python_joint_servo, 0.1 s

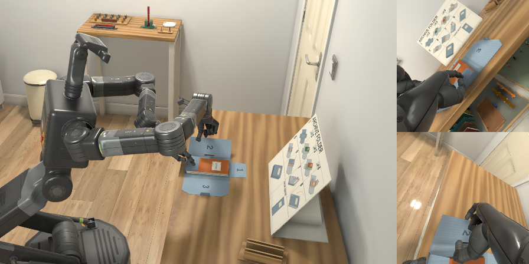R joints 119 31 -101 87 99 -65 9, 581 -93 60, -16 -17 -97, 68 69 -23, 34, tips 15 13 109, 15 82 110, 6 43 74, -10 40 66, -22 39 60. L joints 100 3 -93 109 35 -79 72, 468 -150 11, 29 -1 -96, -76 60 -24, 0, tips 33 -78 95, 29 -110 121, 5 -40 64, -10 -38 59, -22 -38 55. Torso joints 142. Base. Camera 10 -1590 1098, 29 80 -53, 95 -32 5
right.servo_j([2.074, 0.541, -1.763, 1.510, 1.735, -1.133, 0.160])
right.gripper.move(0.034)
right.move_thumb(0.015, 0.013, 0.109)
right.move_index(0.015, 0.082, 0.110)
right.move_middle(0.006, 0.043, 0.074)
right.move_ring(-0.010, 0.040, 0.066)
right.move_little(-0.022, 0.039, 0.060)
left.servo_j([1.749, 0.059, -1.621, 1.906, 0.610, -1.384, 1.248])
left.gripper.move(0.000)
left.move_thumb(0.033, -0.078, 0.095)
left.move_index(0.029, -0.110, 0.121)
left.move_middle(0.005, -0.040, 0.064)
left.move_ring(-0.010, -0.038, 0.059)
left.move_little(-0.022, -0.038, 0.055)
torso.move(0.142)
base.move(0.000, 0.000, 0.000)

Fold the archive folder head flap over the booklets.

right.servo_j([2.075, 0.543, -1.765, 1.511, 1.737, -1.141, 0.160])
right.gripper.move(0.031)
right.move_thumb(0.015, 0.013, 0.110)
right.move_index(0.015, 0.075, 0.110)
right.move_little(-0.021, 0.039, 0.060)
left.servo_j([1.748, 0.052, -1.624, 1.891, 0.637, -1.386, 1.232])
left.move_index(0.029, -0.096, 0.125)
left.move_ring(-0.010, -0.037, 0.060)
left.move_little(-0.022, -0.037, 0.055)
